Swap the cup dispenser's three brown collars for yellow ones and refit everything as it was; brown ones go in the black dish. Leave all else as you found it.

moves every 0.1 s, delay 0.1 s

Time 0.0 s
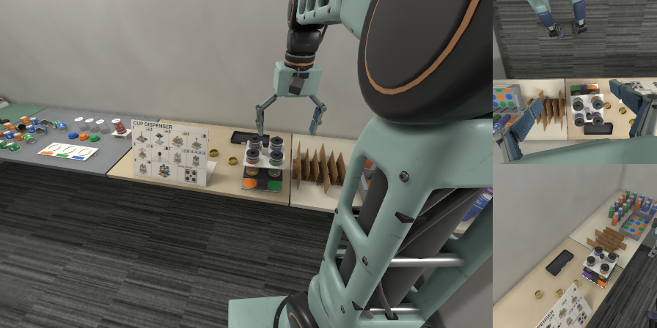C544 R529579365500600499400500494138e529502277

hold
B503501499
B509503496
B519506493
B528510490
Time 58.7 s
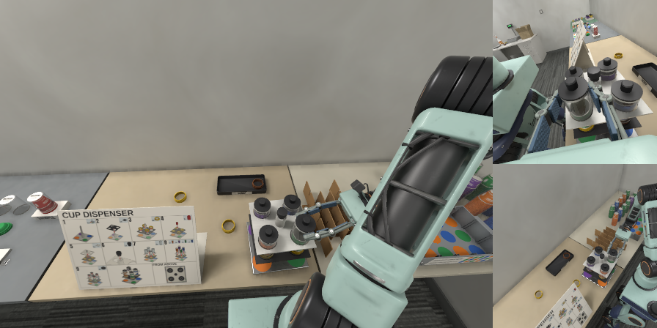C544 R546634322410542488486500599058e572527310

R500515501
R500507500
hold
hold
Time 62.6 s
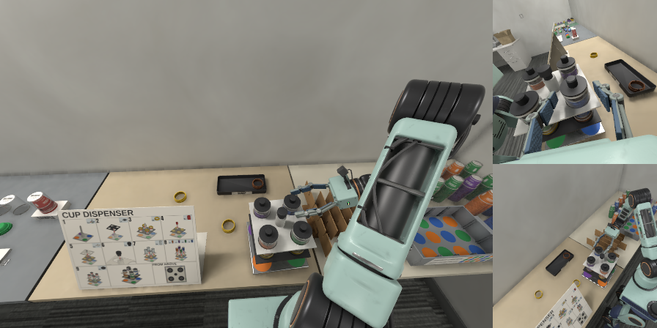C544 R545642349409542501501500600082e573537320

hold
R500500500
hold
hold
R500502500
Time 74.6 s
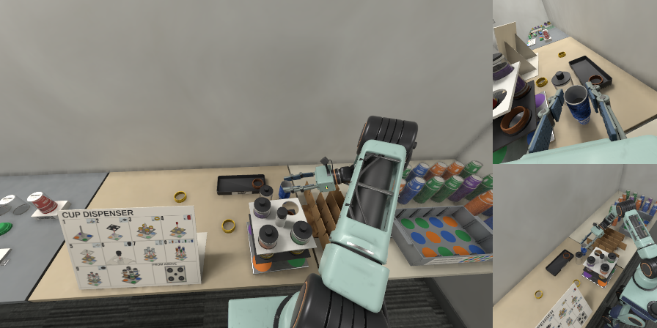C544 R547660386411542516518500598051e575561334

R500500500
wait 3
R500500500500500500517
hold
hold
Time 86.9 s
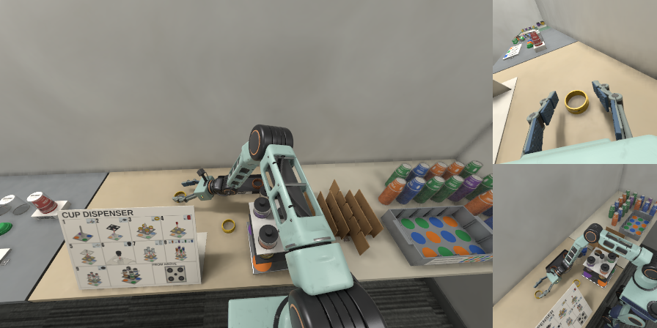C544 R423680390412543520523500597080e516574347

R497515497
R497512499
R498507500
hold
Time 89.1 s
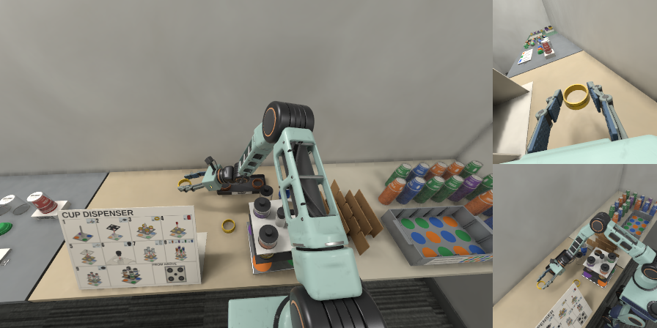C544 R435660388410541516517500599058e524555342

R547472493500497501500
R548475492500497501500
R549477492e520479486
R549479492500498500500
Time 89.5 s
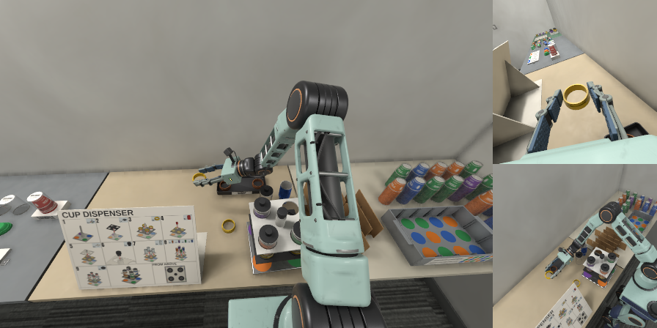C544 R455647385409539513514500599058e535543336

R550481491500497500500
R552483491
R553485491499498501500
R551486490499498500500
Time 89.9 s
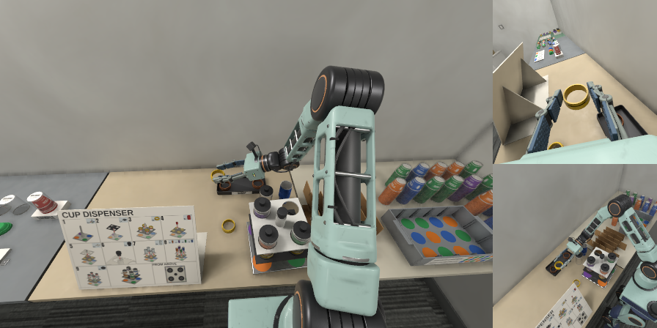C544 R477639381409539511512499599058e544535330

R552488490500498500500
R553490489500498500500
R552492489500498500500
R553494488500498500500
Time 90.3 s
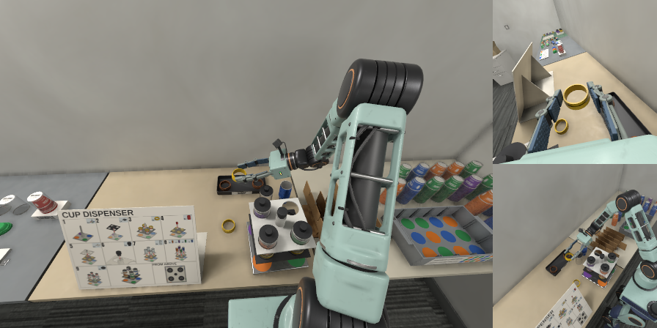C544 R499633377408539509510500600058e552531325

R554496487
R553498487499498500500
R553500486
R552503485500499499500
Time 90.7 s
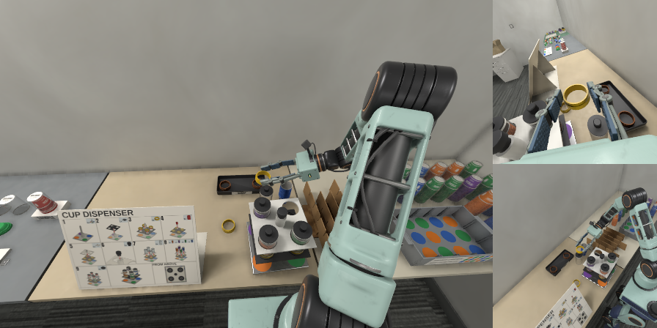C544 R522631371408539507508500600058e562532321

R550505485500499499500
R551508485500498499500
R549512484e521517502
R548517482500499499500
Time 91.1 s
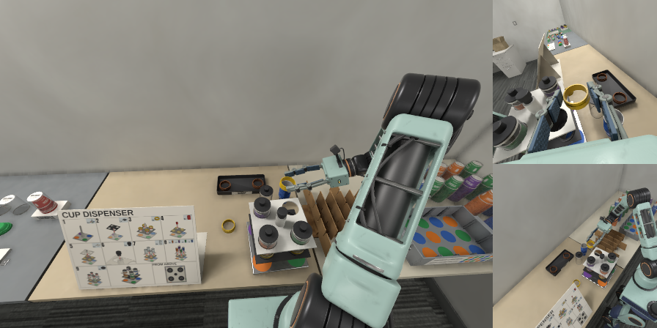C544 R544633365409540505506500600058e571536320

R546521481500499499500
R542526480500498499500
R537531479
R525535480499498499500
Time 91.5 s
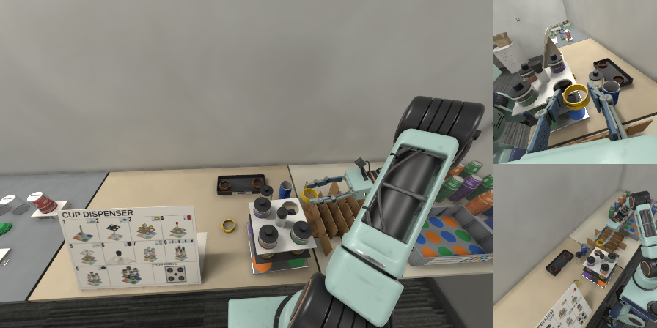C544 R564641357409541504504500600058e582545320

R511536482
R493531488500499499500
R480523493500499499500
R472514497
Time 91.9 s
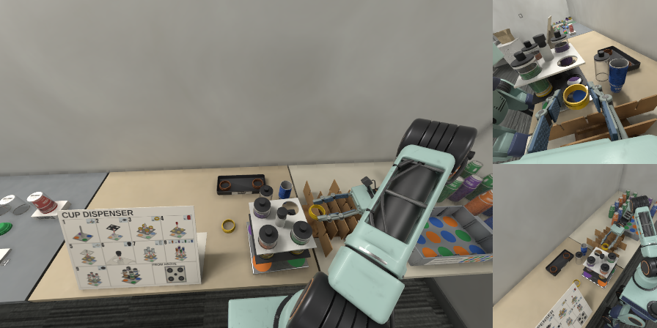C544 R570656349409541502502500600058e588556321

R471507499500499499500
R471505500
R471504501
R471503501
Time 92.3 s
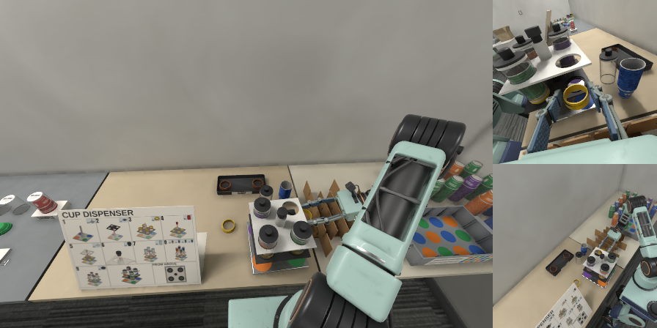C544 R557660348409542500501500600058e584554324

R473503500
R476502500
R483501501
R491500500
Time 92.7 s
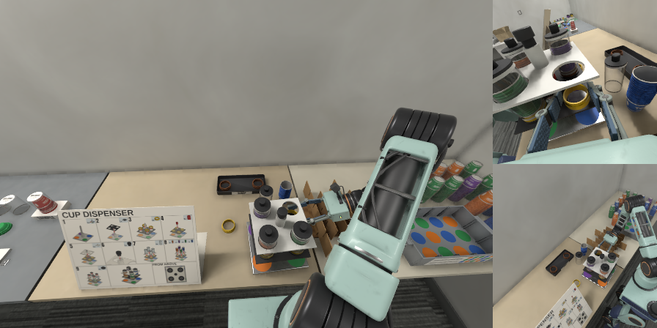C544 R546662348409542500500500600058e580552326

hold
R500500500
hold
hold
R500503500
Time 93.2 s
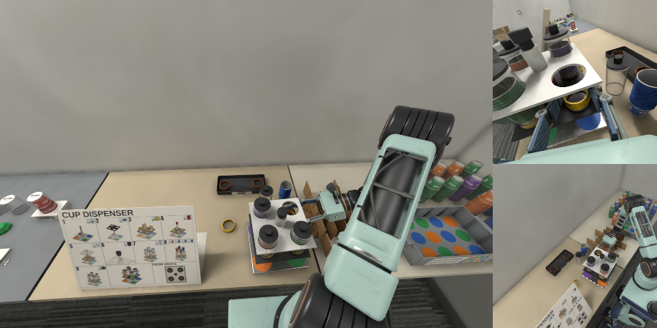C544 R543662348409542500500500600058e579551326

R500506500
R500505501
hold
hold
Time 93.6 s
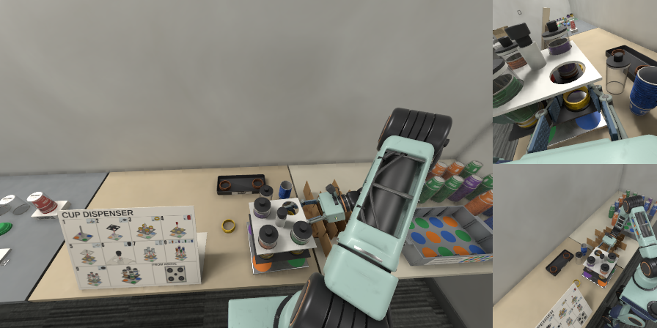C544 R543663349409542500500500600058e580553327

hold
R500500500500500500512
hold
hold
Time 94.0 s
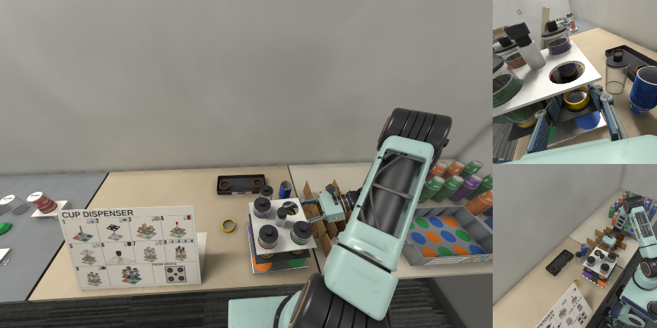C544 R543663349409542500500500600064e580553327

hold
hold
hold
R510498499
R521496499
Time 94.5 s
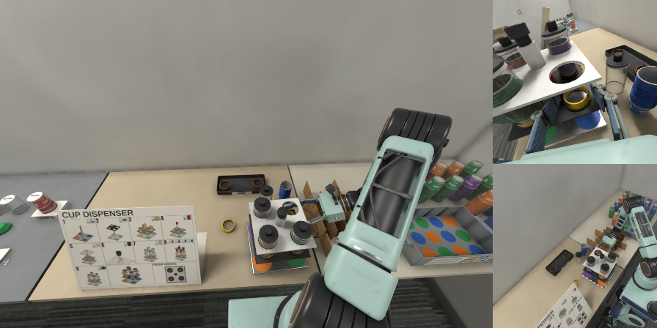C544 R544663349409542500500500600070e580553327

R530494499
R532493500
R532492501
R528493504500501500506
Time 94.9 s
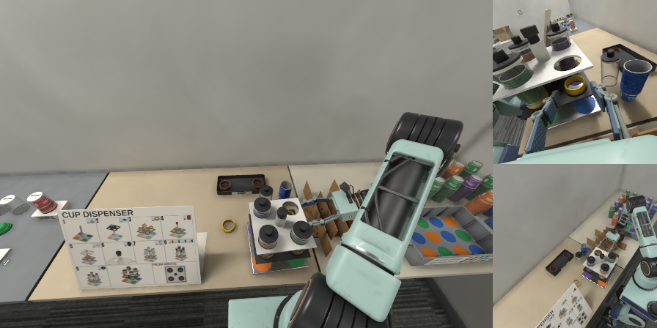C544 R556661349409542500500500600070e584554324

R522493517500502499500
R516492533500503499500
R508491545500504499500
R500490551500505499500e492508511
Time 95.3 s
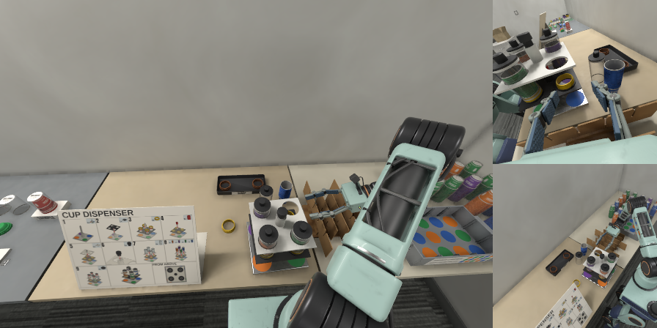C544 R565657358410543503504500600076e586556324

R488490552501505500500e486505513
R478490548501506500500
R470493538501507501500
R466497527501507501500
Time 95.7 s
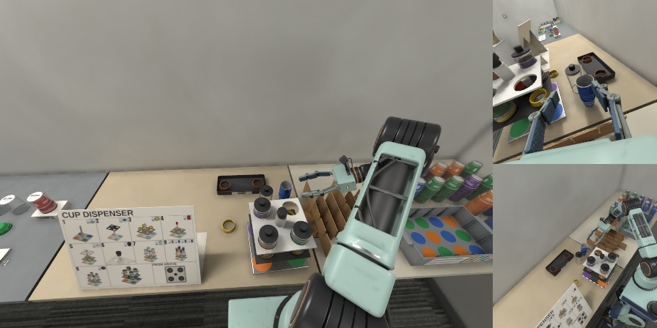C544 R559653379411544510511500599076e581559329

R472503515500505501500
R482506507500504501500
R493505501
hold
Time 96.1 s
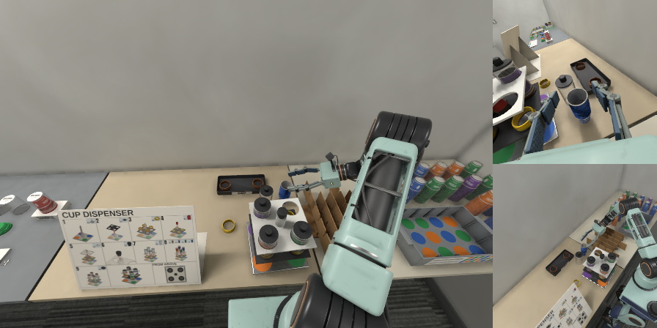C544 R549655385411542516518500598076e577557331

R500500500
hold
R499502500
R496507501
R492514502
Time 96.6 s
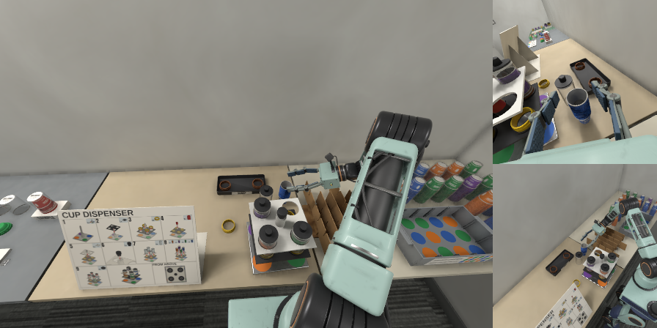C544 R549655385411542516518500598076e577557331

R492516502
R495513501
R498507500
hold
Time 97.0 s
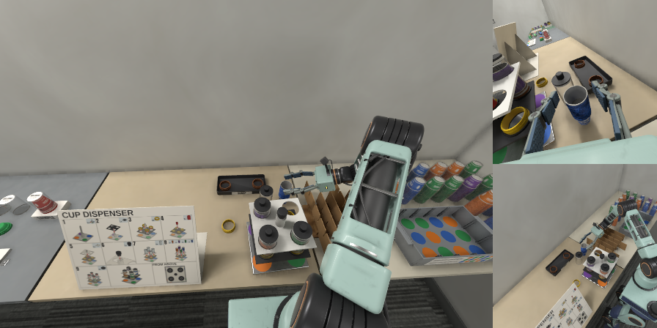C544 R546661386411542516518500598076e577561333

hold
R500500500500500500472
hold
hold
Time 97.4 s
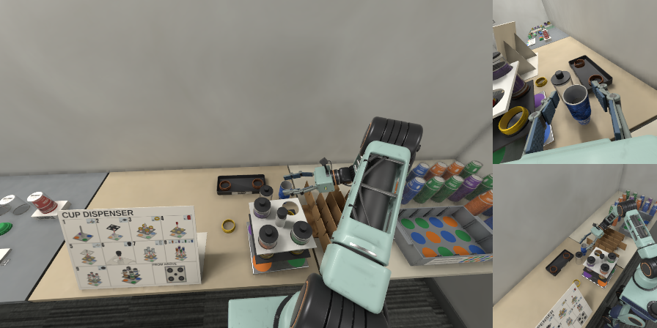C544 R546661386411542516518500598075e577561333

hold
hold
hold
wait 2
R500490500
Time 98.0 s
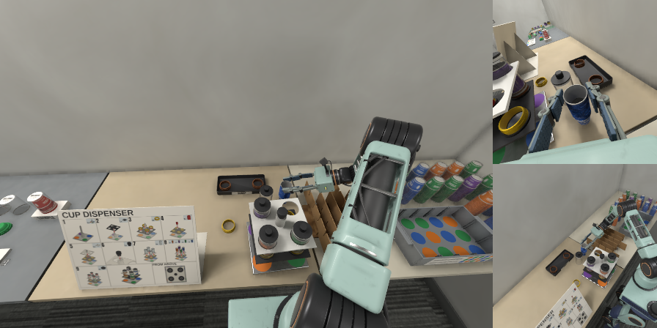C544 R546661386411542516518500598051e577561333

R500478500500500499500
R499464498500500497500
R497454496499500495500
R496448494499499494500
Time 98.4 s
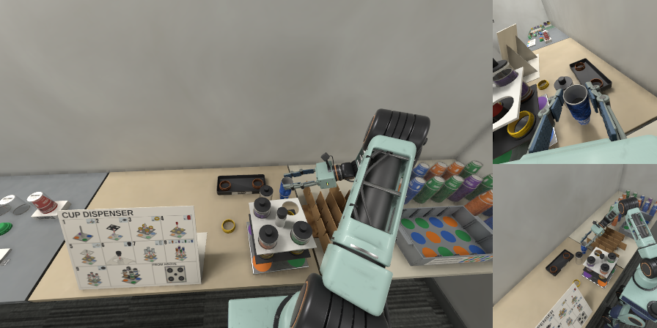C544 R546655386411543516518500598051e575553330

R494448491499499495500
R494449487499499496500
R494450483499498496500
R494453478499497497500
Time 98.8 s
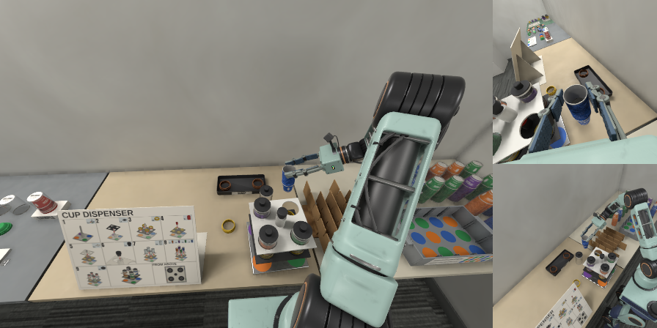C544 R544630381416551515518500598051e565532320

R494455473499497499500
R496459466500496500500
R498466460500495501500
R501481456500494504500
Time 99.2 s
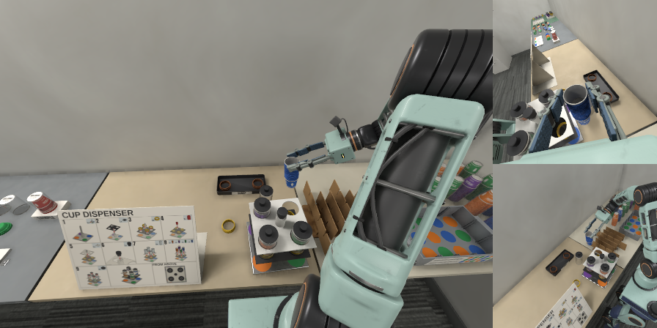C544 R541611370417555512514499599051e558518307

R503496456500493506500
R504512463500493508500
R503523473499493509500
R502525487499495507500
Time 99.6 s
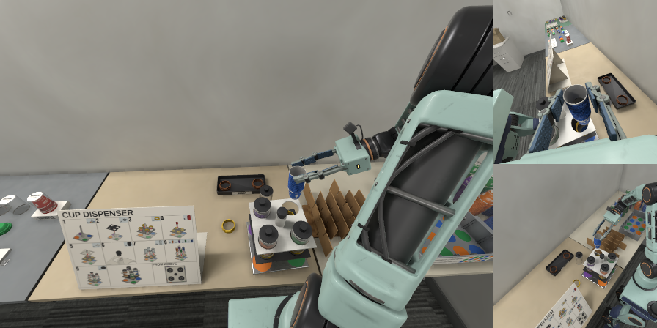C544 R542606354414550506507499600051e559515301

R501519496500497504500
R500510499
hold
hold
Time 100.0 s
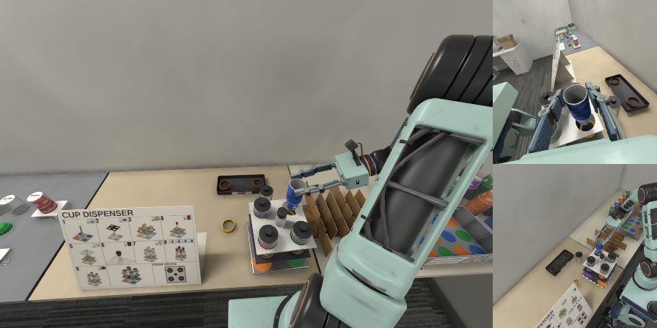C544 R542615348409542501501500600051e565520306

hold
R500509500
R501520501
R501531501
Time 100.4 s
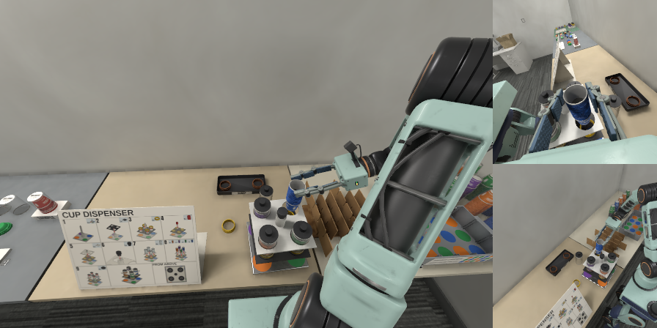C544 R543618348409542501501500600051e565521307

R501538500
R500541500
R500540500e510524520
R501531500
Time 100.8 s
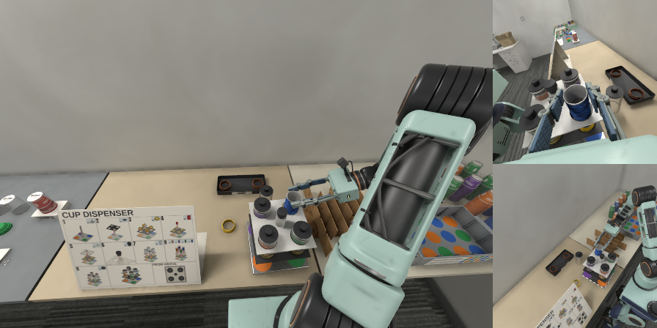C544 R543634349409542501501500600051e571530315

R501523500501500499500
R500516500
R500512500
R500506500
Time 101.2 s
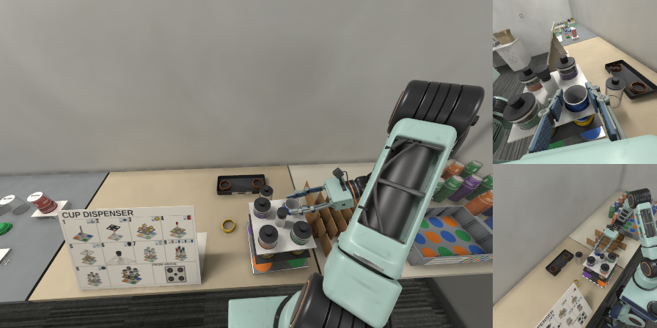C544 R543644349409542501501499600051e574537320

hold
hold
R500500500
R500500500500500500517
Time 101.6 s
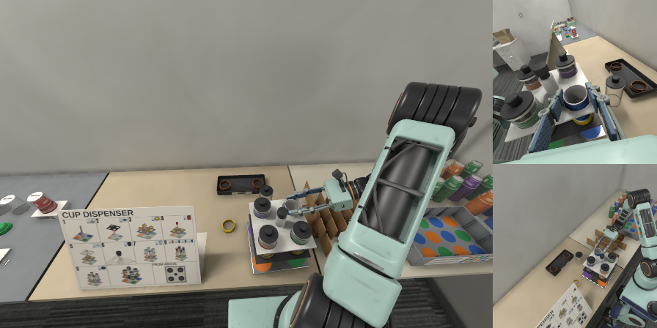C544 R543645349409542501501499600051e574538320

hold
hold
hold
hold
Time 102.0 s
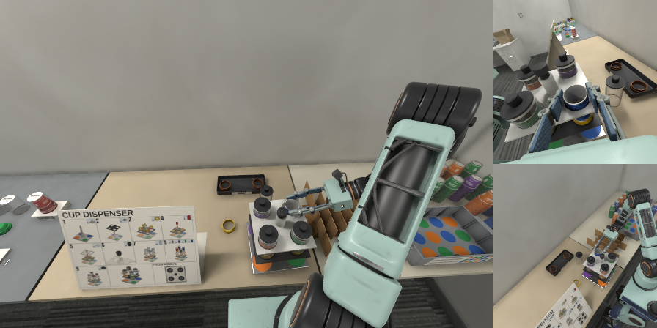C544 R543645349409542501501499600053e574538320

hold
hold
hold
R505492500499500500500
R510483501
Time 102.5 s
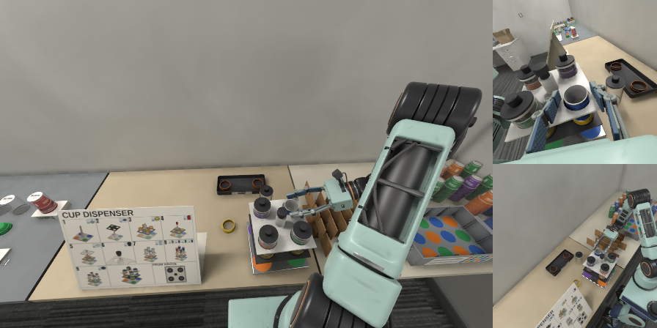C544 R543645349409542501501499600068e574538320

R512478505500499500500
R508477512500497500514
R498481526499496500500
R488486540500496500500
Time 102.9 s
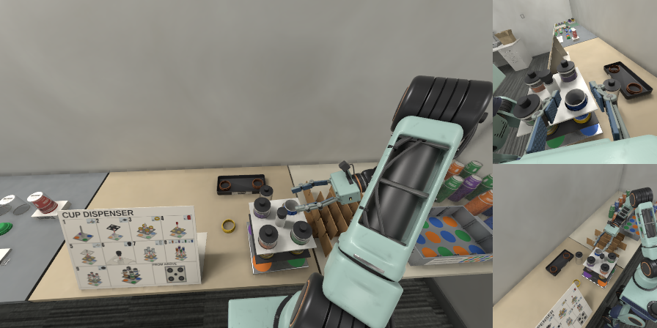C544 R547636351409542499499500600068e573535318

R482496547500495500500
R480507548500495500500
R477519543500496501500
R477529536501497500500
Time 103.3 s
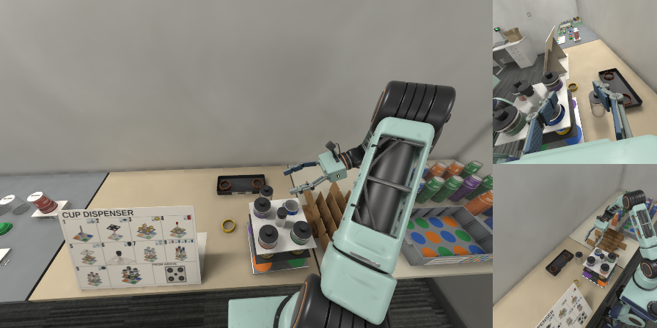C544 R542633367410543492492500600082e568541326

R478535525501497500500
R481535515500497500500
R486529506500498500500
R491519502501499500500
